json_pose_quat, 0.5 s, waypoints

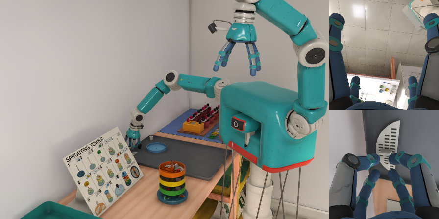R 440 -648 66, 16 -19 -97, 9 98 -18, 22, tips 0 -18 123, 18 0 123, 0 17 123, -18 0 123. L 394 335 715, 9 0 -100, 0 -100 0, 126, tips 0 73 123, 73 0 123, 0 -73 123, -73 0 123. Base. Camera 974 1163 916, -37 -88 -31, -92 39 -2
{"right": {"position": [0.440, -0.648, 0.066], "rotation": [0.084, 0.039, 0.991, -0.092], "gripper": 0.022, "thumb": [0.000, -0.018, 0.123], "index": [0.018, 0.000, 0.123], "middle": [0.000, 0.017, 0.123], "ring": [-0.018, 0.000, 0.123]}, "left": {"position": [0.394, 0.335, 0.715], "rotation": [0.000, 0.999, 0.000, 0.046], "gripper": 0.126, "thumb": [0.000, 0.073, 0.123], "index": [0.073, 0.000, 0.123], "middle": [0.000, -0.073, 0.123], "ring": [-0.073, 0.000, 0.123]}, "base": [0.000, 0.000, 0.000]}

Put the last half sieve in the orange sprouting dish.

{"right": {"position": [0.448, -0.655, 0.024], "thumb": [0.000, -0.018, 0.122]}}
